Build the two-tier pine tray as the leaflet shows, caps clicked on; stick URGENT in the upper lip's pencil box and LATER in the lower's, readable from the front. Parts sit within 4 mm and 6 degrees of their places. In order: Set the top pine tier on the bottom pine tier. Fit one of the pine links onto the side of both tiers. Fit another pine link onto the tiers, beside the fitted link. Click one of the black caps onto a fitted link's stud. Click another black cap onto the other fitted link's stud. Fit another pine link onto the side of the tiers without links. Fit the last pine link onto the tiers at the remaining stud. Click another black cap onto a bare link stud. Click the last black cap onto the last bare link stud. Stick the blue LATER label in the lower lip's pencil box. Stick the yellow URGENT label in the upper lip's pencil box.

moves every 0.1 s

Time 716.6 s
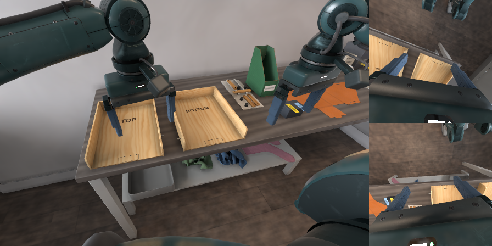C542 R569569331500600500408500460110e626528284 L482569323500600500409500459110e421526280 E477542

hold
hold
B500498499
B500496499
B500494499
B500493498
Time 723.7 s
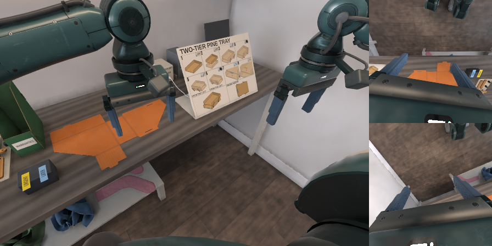C542 R569569331500600500408500460110e626528284 L482569323500600500409500459110e421526280 E477542

hold
hold
hold
B500502500
B500505500
B500508500
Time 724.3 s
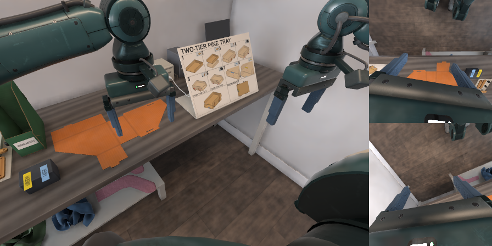C542 R569569331500600500408500460110e626528284 L482569322500600500409500459110e421526280 E477542

B500511500
B501514500
B501516500
B500519499
B500522499
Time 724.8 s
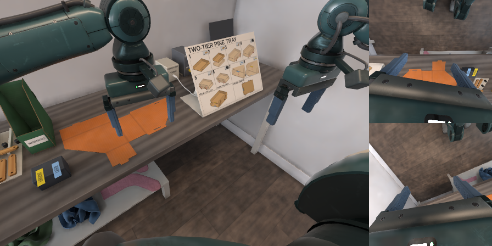C542 R569569331500600500408500460110e627528284 L482569322500600500409500459110e422526280 E477542

B501525500
B501527500
B501529500
B500530499
B500532499
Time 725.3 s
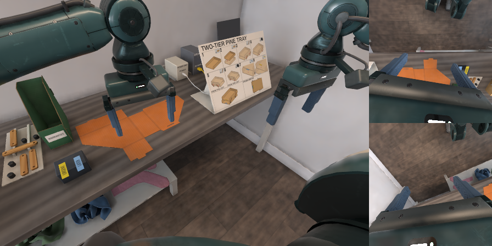C542 R569569331500600500408500460110e627528285 L482569322500600500409500459110e422526281 E477542

B501534500
B501536500
B501537499
B501538499
B501538500
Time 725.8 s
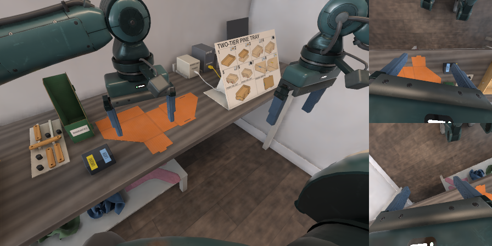C542 R569569331500600500408500460110e626528284 L482569323500600500409500459110e421526280 E477542

B501539500
B501539499
B501539499
B501538499
B501538500
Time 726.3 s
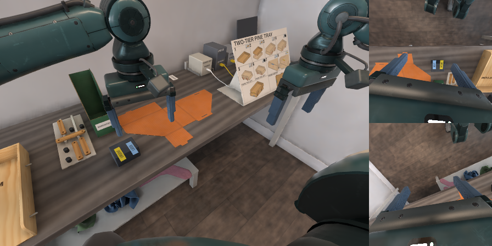C542 R569569331500600500408500460110e628528285 L482569323500600500409500459110e423526281 E477542

B501537500
B501536499
B501535499
B501534500
B501531500
